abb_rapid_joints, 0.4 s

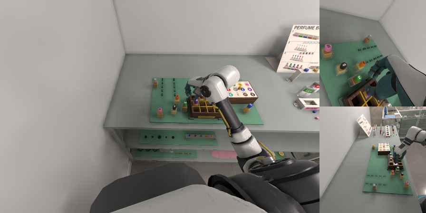R joints 7 33 126 36 -88 6, 443 -301 135, 2 -1 -100, 97 25 2, 23, tips 15 28 125, 24 66 126, 6 66 125, -10 41 66, -21 39 60. Torso joints 408. Base. Camera 66 -26 642, 57 -16 -81, -28 -96 0
MoveAbsJ [7.0,33.2,125.6,36.0,-87.7,6.3], vmax, fine, tool0;
g_MoveTo 23.1;
Set_thumb [14.5,27.6,124.6];
Set_index [23.5,65.7,125.7];
Set_middle [5.8,65.8,124.9];
Set_ring [-9.5,40.7,66.3];
Set_little [-21.4,39.4,59.7];
Set_torso [408.3];
Set_base [0.0,0.0,0.0];

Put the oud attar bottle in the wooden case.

MoveAbsJ [11.1,21.9,123.9,38.3,-94.7,-12.0], vmax, fine, tool0;
g_MoveTo 23.0;
Set_thumb [14.6,27.5,124.7];
Set_index [24.0,66.4,125.8];
Set_middle [5.8,65.9,124.9];
Set_ring [-9.5,40.7,66.5];
Set_little [-21.1,39.5,59.2];
Set_base [0.1,0.1,0.0];
